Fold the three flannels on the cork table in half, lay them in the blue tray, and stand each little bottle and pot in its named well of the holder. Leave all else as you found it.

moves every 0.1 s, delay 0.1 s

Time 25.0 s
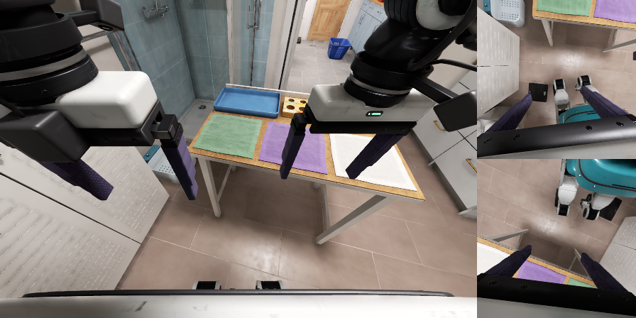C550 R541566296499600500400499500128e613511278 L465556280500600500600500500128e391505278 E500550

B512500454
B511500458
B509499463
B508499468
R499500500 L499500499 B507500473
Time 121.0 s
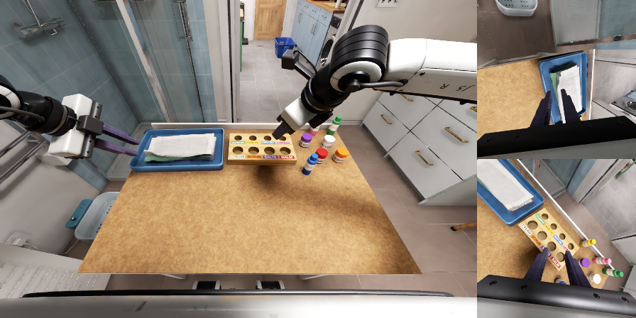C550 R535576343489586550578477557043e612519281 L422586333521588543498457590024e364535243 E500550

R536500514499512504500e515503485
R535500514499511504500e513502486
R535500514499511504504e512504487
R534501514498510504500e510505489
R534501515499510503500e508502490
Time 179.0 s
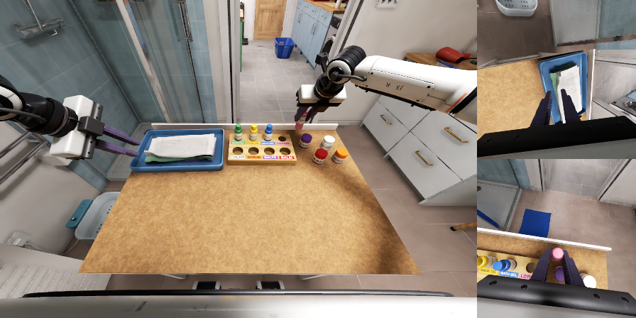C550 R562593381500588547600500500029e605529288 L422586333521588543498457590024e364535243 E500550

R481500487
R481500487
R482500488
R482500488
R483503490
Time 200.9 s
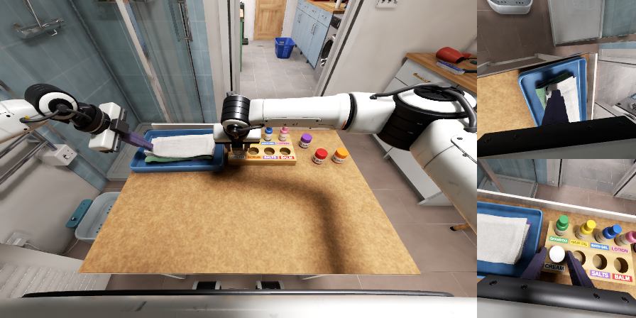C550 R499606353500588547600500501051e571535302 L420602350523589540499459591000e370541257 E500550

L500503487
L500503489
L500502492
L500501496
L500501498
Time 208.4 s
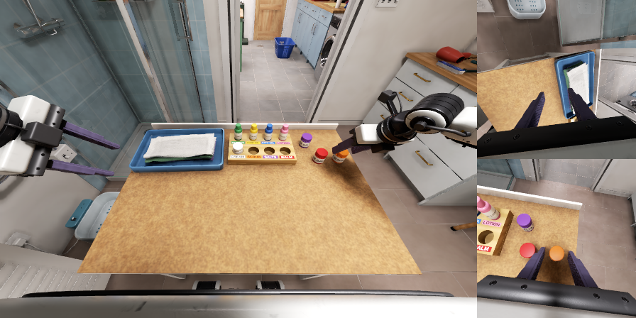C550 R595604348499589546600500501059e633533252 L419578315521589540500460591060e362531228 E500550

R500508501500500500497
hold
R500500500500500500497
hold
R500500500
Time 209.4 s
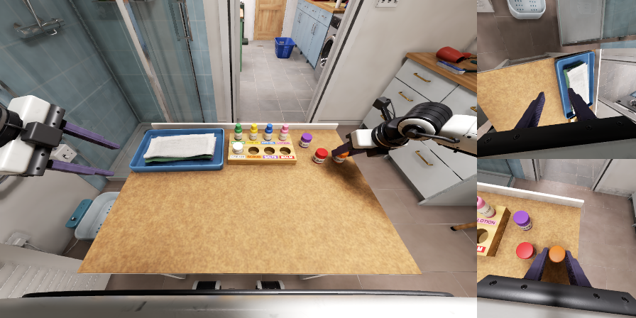C550 R595608348499588547600500501044e633534253 L419578315521589540500460591060e362531228 E500550

hold
R500500500500500500497
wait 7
R500498500
R500494500
R500488500e500494501
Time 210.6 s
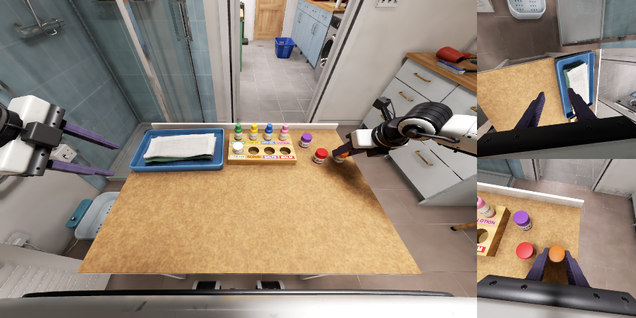C550 R595608348499588547600500501039e633534253 L419578315521589540500460591060e362531228 E500550

R500483500
R499479500
R497477499
R494479499
R490482499
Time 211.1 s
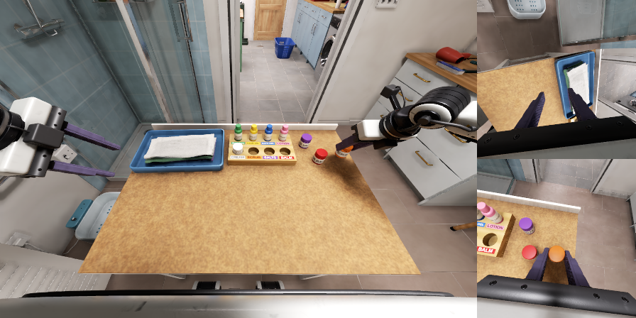C550 R595600348499588547600500501039e633532252 L419578315521589540500460591060e362532227 E500550

R485488500
R482493501
R478496501
R475497501
R474498502
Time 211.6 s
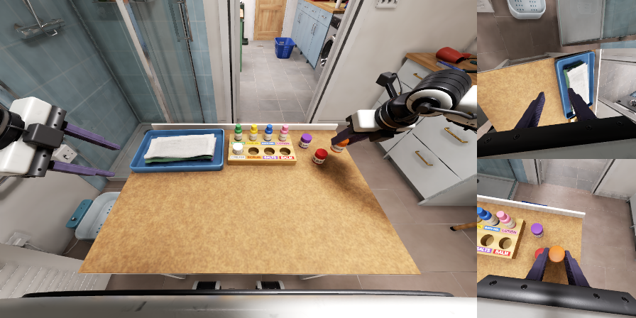C550 R586593348500588547600500501039e631531256 L419578315521589540500460591060e362532227 E500550

R475499502e490496518
R475500502e490494517
R476500502500500500500e490498517
R477500502e490499516 Le500500499
R477501501
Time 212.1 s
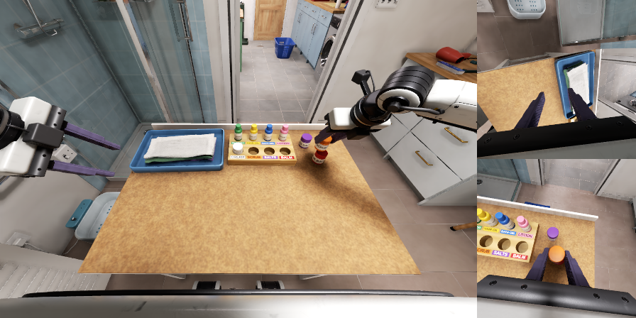C550 R573592349500588547600500501039e626529266 L419578315521589540500460591060e362531227 E500550

R477501502
R477500502
R477501502
R476501502
R477501502
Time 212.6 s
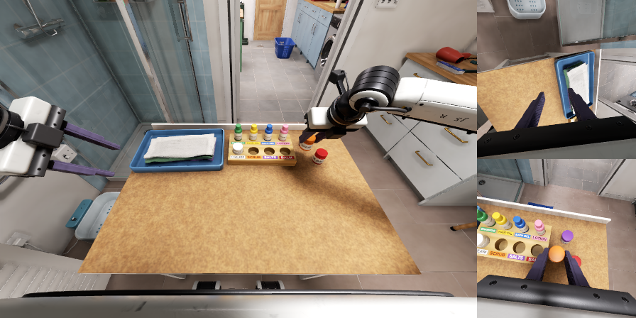C550 R559592350500588547600500501039e620529275 L419578315521589540500459591060e362532227 E500550

R477501502
R477501502
R477501502
R477501502e483495514
R477501502e482496514
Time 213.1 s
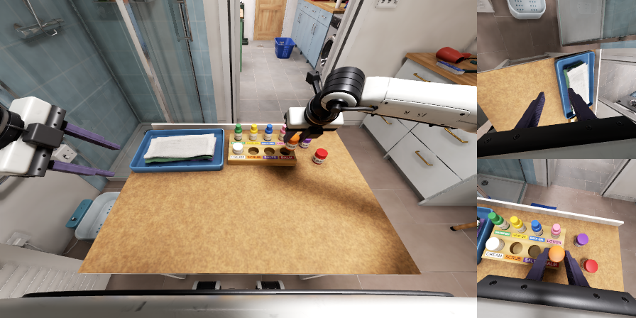C550 R546593351500588547600500501039e611529283 L419578315521589540500460591060e362532227 E500550

R476500502
R476501501
R476500501
R476500501
R477500501
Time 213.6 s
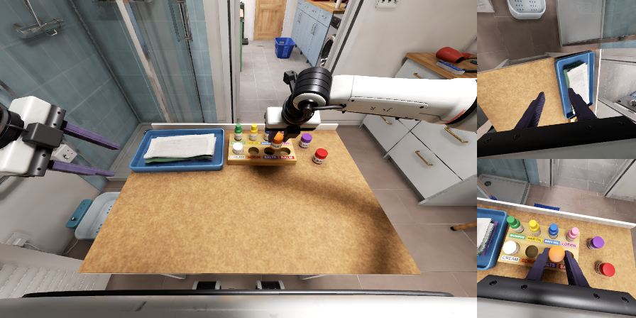C550 R532594352500589547600500501039e601528291 L419578315521589540500460591060e362532228 E500550

R477501501
R477501502
R478502502
R481504501
R485506500
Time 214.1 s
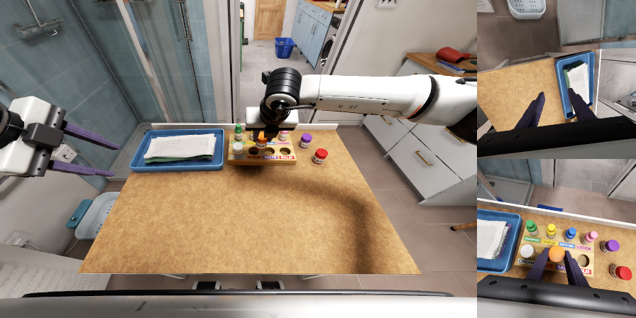C550 R520594353500588547600500501039e590529296 L419578315521589540500460591060e362532227 E500550

R490506500
R494504500
hold
R499500500
hold
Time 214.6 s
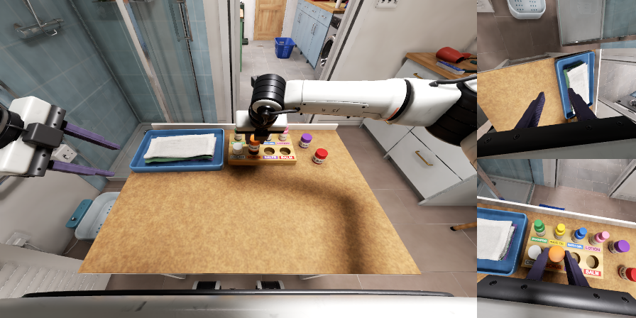C550 R514597353500588547600500501039e586530298 L419578315521589540500460591060e362532227 E500550

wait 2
R500501500
R500503500
R500504500
R500504500
R500504500
R500505500
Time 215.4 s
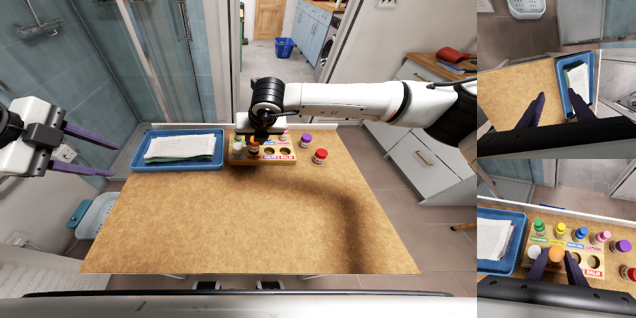C550 R514598353500588547600500501039e586531298 L419578315521589540500460591060e362532227 E500550

R500505500
R500505500e500499500
R500504500
R500504500
R500505500
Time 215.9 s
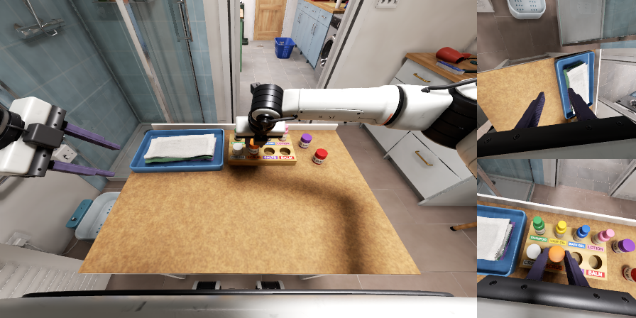C550 R514601353500588547600500501039e585532298 L419578315521589540500460591060e362532227 E500550

R500504500
R500504500501500500500
R500504500
R500505500
R500505500
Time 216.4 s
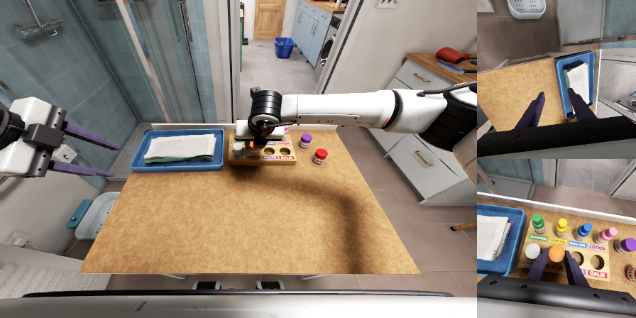C550 R514604353500588547600500501039e585533298 L419578315521589540500460591060e362532227 E500550

R500505499
R500504499
R500504500
R500504500
R500504500
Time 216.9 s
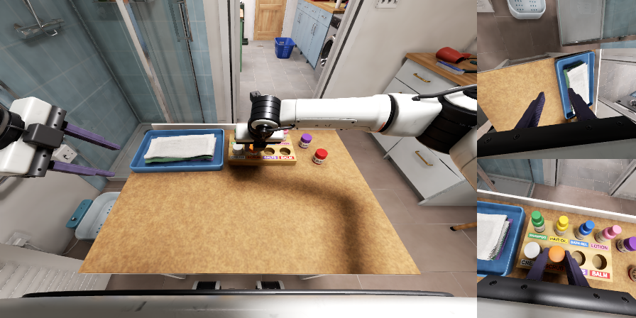C550 R514606353500588547600500501039e585535298 L419578315521589540500460591060e362532227 E500550

hold
hold
R500500500500500500500
hold
hold
hold
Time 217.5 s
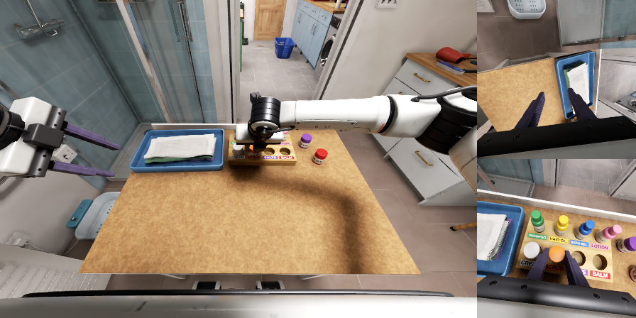C550 R514607353500588548600500501039e585535298 L419578315521589540500460591060e362532227 E500550

R500500500500500500508
hold
hold
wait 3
R500498499499500500500
R500494497
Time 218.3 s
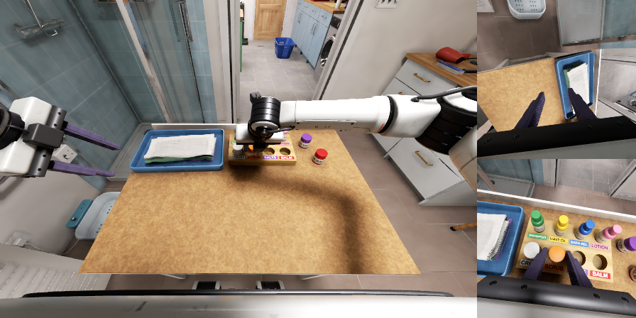C550 R514607353500588548600500501047e585535298 L419578315521589540500460591060e362532227 E500550

R502485494499500500500
R504478491
R510481490
R516489490499500500504
R524495492
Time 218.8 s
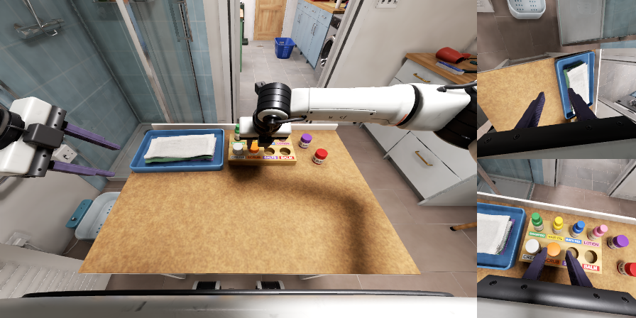C550 R518598349500588547600500501047e589531297 L419578315522589540500459591060e362532227 E500550

R530498495
R535499498
R538499499500500500505
R541499501e530498479
R542500503e528497478
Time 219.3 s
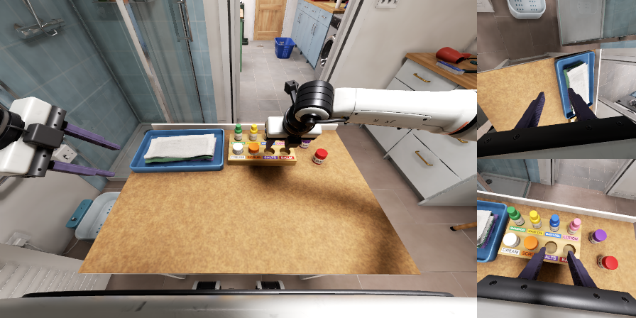C550 R536597347499589546600500501056e604531289 L419578315522589540500460591060e362532227 E500550

R541500504e526498477
R539501505500500499504
R534500508
R530500512
R526502518
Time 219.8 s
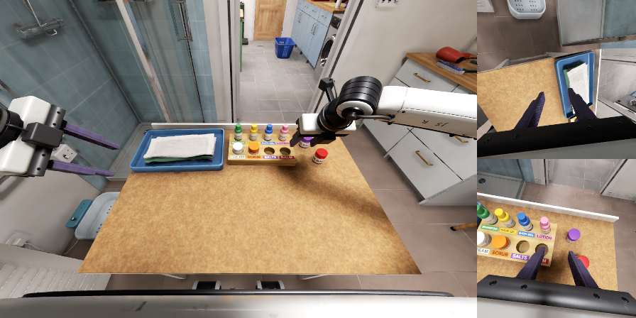C550 R557597350500589546600500501060e618530277 L419578315522589540500459591060e362532227 E500550

R522503524
R518504527
R513503526
R509502519
R505501512
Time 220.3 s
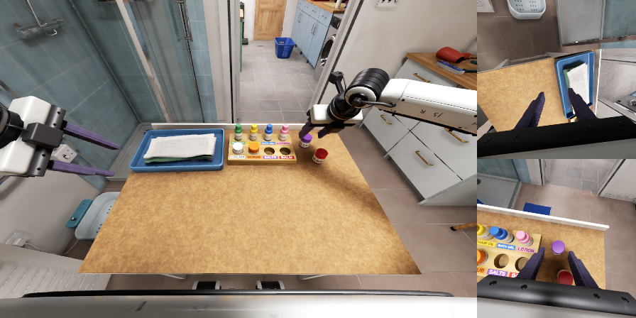C550 R568598363500589546600500501060e618531276 L419578315521589540500459591060e362532227 E500550

hold
R500500501
R500500500
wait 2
R500502501
R499505503500500501497
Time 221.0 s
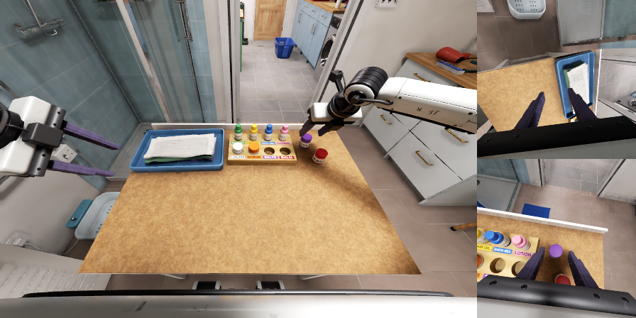C550 R569599365500589546600500501060e617532277 L419578315521589540500460591060e362532227 E500550

R498510505
R499514506
R499516505501500500500e497503503
R500516504501500500497
R500512502
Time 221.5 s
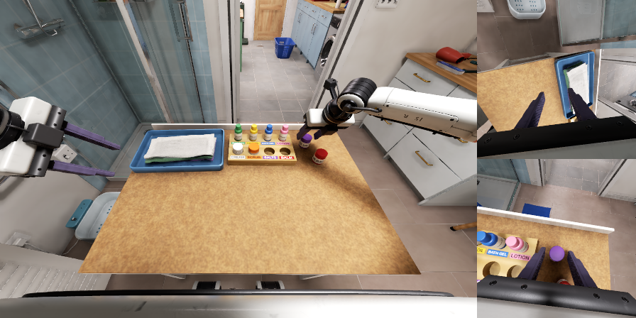C550 R568606368499588547600500501054e616534279 L419578315521589540500460591060e362532227 E500550

R500508501500500500497
R500503500
hold
R500500500
hold
R500500500500500500497
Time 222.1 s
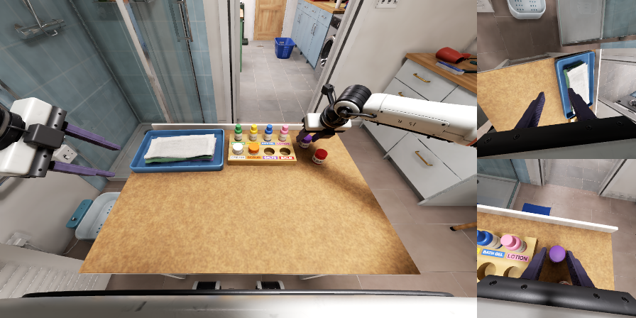C550 R568609368499588547600500501051e615535280 L419579315521589540500460591060e362532227 E500550

R500500500500500500496
hold
R500500500500500500497
hold
R500500500500500500497
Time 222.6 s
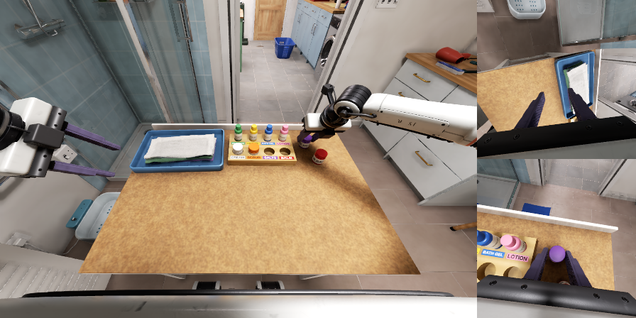C550 R568609368499588547600500501044e615535280 L419578315521589540500460591060e362532227 E500550

hold
R500500500500500500497
hold
hold
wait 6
R500497500
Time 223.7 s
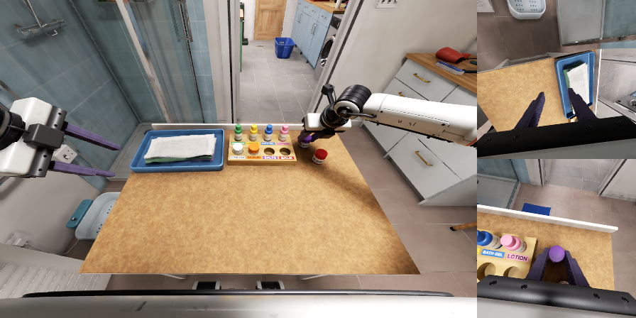C550 R568609368499588547600500501040e615535280 L419578315521589540500460591060e362532227 E500550

R500494500
R500488500
R500483500
R500479498
R499478495
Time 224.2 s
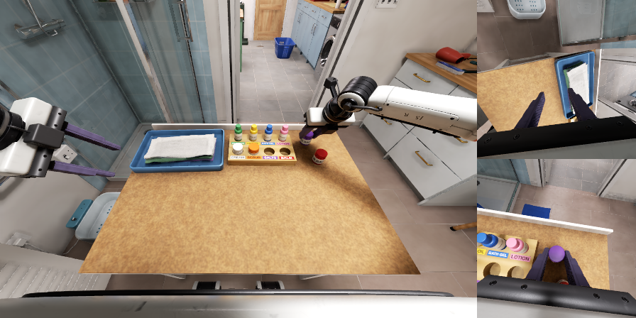C550 R568603368499588547600500501040e616534279 L419578315521589540500460591060e362532227 E500550

R499482489
R497486485
R493490482
R489493480
R484496481
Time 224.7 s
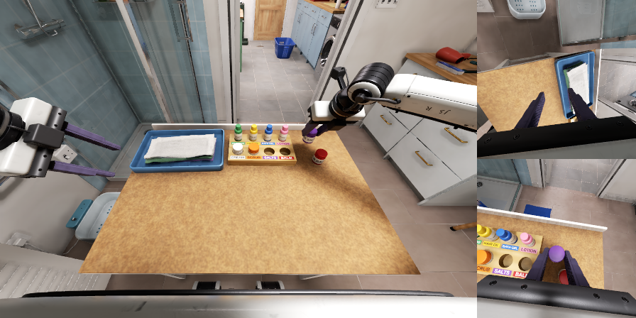C550 R566595361499588547600500501040e619530276 L419578315521589540500460591060e362532227 E500550

R482498484
R480500489e492495508
R478500494
R477500496500500500500
R477500497
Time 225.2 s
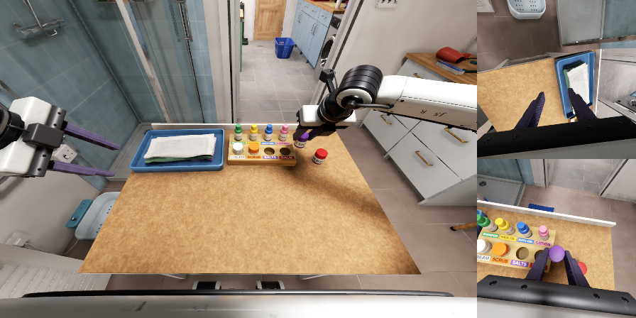C550 R555593354499588547600500501040e617528278 L419578315521589540500460591060e362532227 E500550

R476501497
R475501498
R475501498
R476500499
R477500500
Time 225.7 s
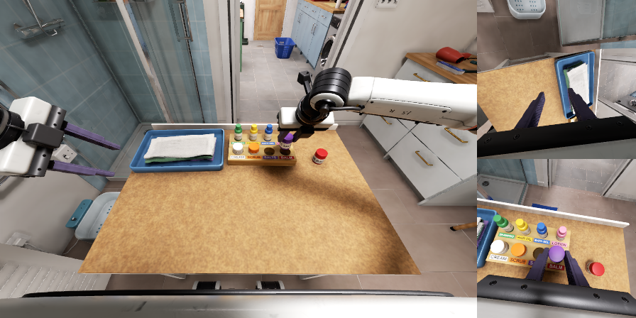C550 R541594353500588547600500501040e609529285 L419578315521589540500460591060e362532227 E500550

R478501500
R480504500
R484506500
R489506500
R494504500
